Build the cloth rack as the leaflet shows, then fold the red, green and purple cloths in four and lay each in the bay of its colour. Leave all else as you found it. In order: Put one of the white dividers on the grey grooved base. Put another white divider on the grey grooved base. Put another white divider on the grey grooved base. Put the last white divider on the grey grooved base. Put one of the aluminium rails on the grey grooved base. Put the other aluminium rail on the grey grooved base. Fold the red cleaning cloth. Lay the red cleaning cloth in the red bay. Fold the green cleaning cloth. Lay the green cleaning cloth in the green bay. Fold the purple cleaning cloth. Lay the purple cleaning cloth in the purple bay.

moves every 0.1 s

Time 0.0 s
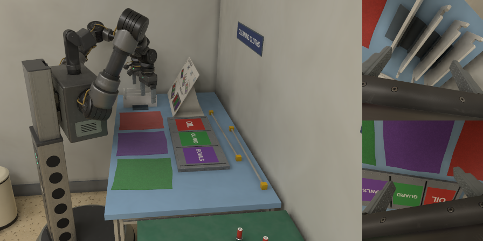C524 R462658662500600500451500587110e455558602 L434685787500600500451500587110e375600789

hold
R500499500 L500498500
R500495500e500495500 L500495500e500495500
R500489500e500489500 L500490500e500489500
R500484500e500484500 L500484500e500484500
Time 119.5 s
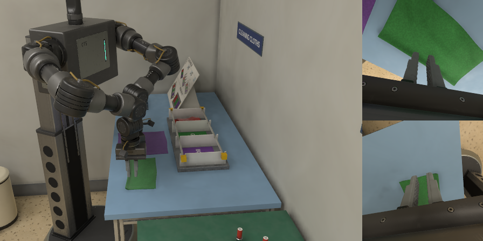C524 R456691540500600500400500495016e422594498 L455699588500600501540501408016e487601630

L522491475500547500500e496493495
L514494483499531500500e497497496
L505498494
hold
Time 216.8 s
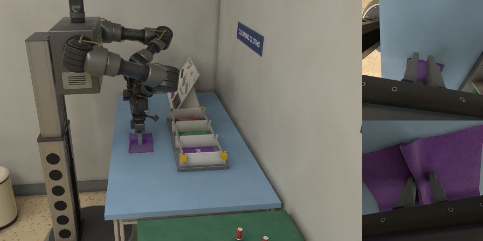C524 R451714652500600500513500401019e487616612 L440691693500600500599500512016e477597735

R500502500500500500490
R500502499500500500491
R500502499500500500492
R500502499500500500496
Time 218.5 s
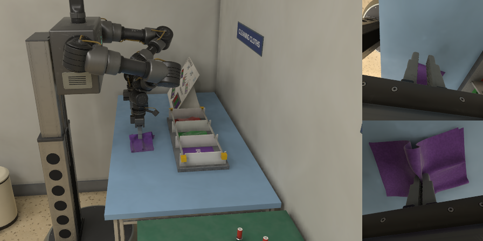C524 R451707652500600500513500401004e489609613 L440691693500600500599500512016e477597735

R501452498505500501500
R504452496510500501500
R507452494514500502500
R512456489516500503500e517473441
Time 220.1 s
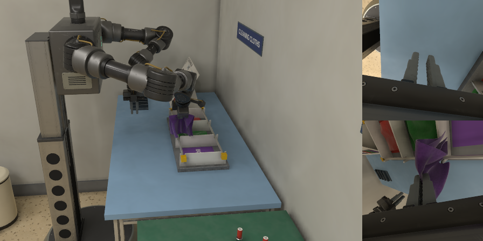C524 R504667629492579561510561422004e485595532 L440691693500600500599500512016e477597735

R552502496503500500500
R543513493503501500500
R531526490
R516535488
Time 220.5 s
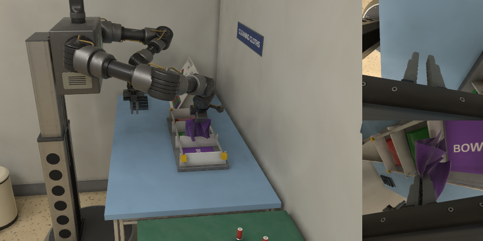C524 R522672626492577564509564424004e487597537 L440691693500600500599500512016e477597735

R507535488
R502534486500500500500
R501531484
R501527483
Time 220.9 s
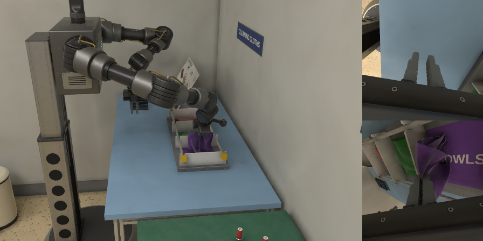C524 R524686620492576564509564424004e486605538 L440691693500600500599500512016e477597735

R502524483
R502523483
R502522484
R502521484
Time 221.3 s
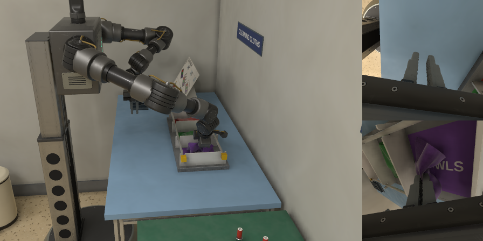C524 R525694614492576564509564424004e485609538 L440691693500600500599500512016e477597735

R502518486
R501512491
hold
hold
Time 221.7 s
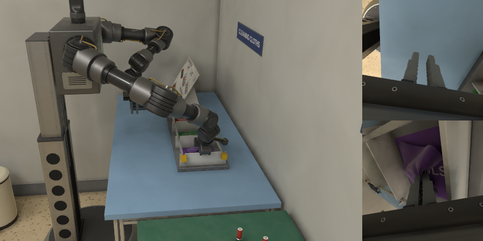C524 R526701609492576564509564424004e484612538 L440691693500600500599500512016e477597735

hold
hold
hold
R500500500500500500513
hold
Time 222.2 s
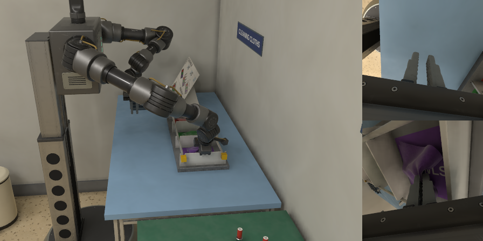C524 R526701609492577564509564424004e484612538 L440691693500600500599500512016e477597735

hold
hold
R500497498
R501491493
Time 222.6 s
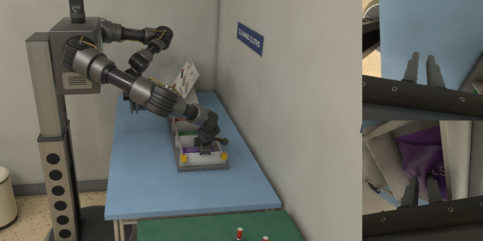C524 R526701609492577564509564424017e484612538 L440691693500600500599500512016e477597735

R502485488
R502483486
R501481487
R501476488e497481487
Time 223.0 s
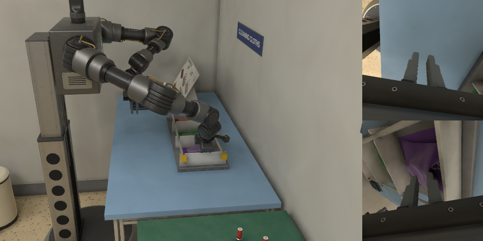C524 R526694604492577564509564424017e483607533 L440691693500600500599500512016e477597735

R501471491
R501465493
R500466496
R500479498
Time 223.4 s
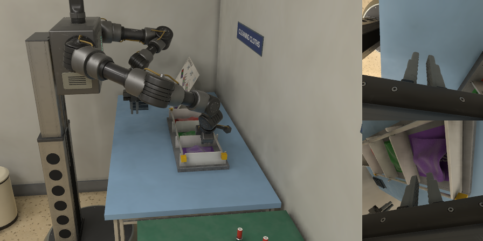C524 R527681601492577564509564424017e481598528 L440691693500600500599500512016e477597735

R500493499
hold
hold
R477503500493500499540 L500500500500500500540
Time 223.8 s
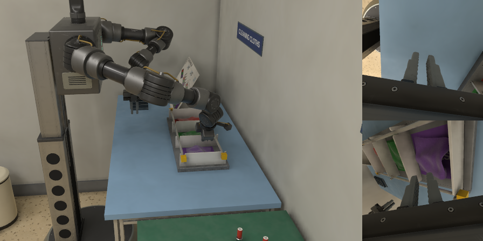C524 R527679600492577564509564424017e481597527 L440691693500600500599500512016e477597735

R455506499485500498540 L500500500500500500540
R443505499481500497540 L499500500500500500540
R443505499480500497540e498487495 L499500500500500500540
R444506499480500497529 L500500500500500500529
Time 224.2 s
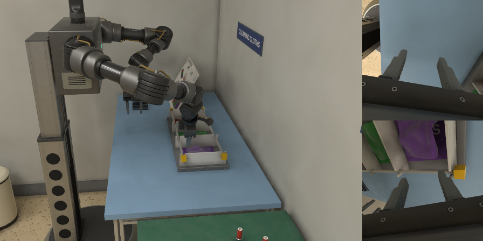C524 R506681600495590544511544411057e478594523 L439691693500600500599500512065e477597735

R445506499480500498500
R445505498481500498500
R445505498481499498500
R443505499480499498500
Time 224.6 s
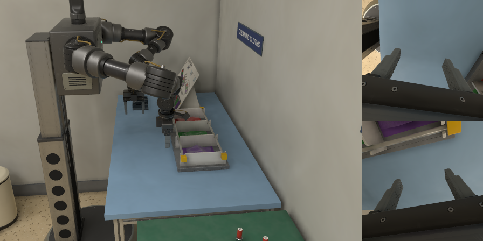C524 R483684600498598518512518402080e484592531 L440691693500600500599500512080e477597735

R448504499481500498500e531499567 L499500501
R467502499488500499500e520497550
R488501500e507498524
Re501500505
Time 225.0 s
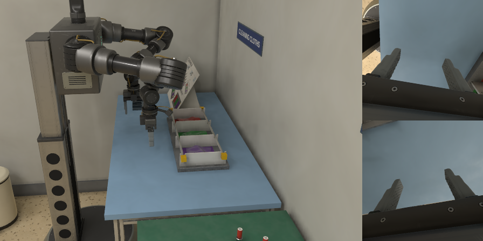C524 R469685600501600500512500401080e493591549 L440691694500600500599500512080e477597735

hold
hold
hold
R500499502499500500500
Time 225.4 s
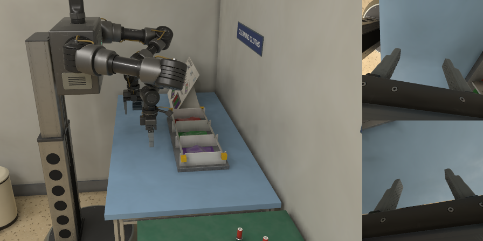C524 R469685599500600501512501401080e493592549 L440691693500600500599500512080e477597735

R500499502 L500500501
hold
hold
hold
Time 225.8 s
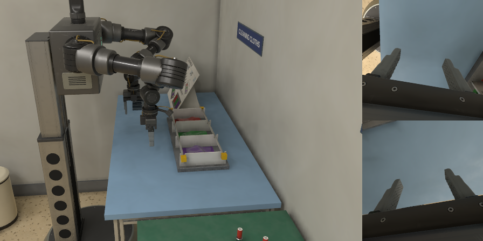C524 R469685600500600500512500401080e493591550 L440691693500600500599500512080e477597735

L499500501
R499500501
hold
hold
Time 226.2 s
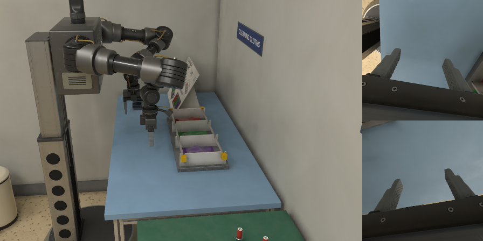C524 R469685600500600500512500401080e494591550 L439691694500600500599500512080e477597735

hold
hold
hold
hold
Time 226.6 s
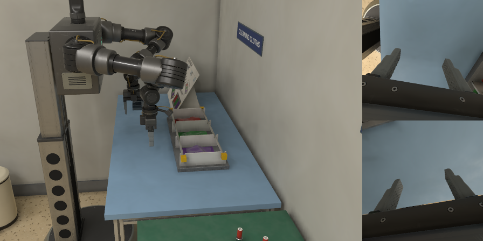C524 R469685600500600500512500401080e494591550 L439691694500600500599500512080e477597735

hold
hold
hold
hold
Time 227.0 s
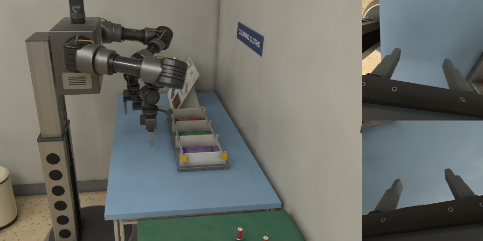C524 R469685600500600500512500401080e493591550 L439691694500600500599500512080e477597735

done
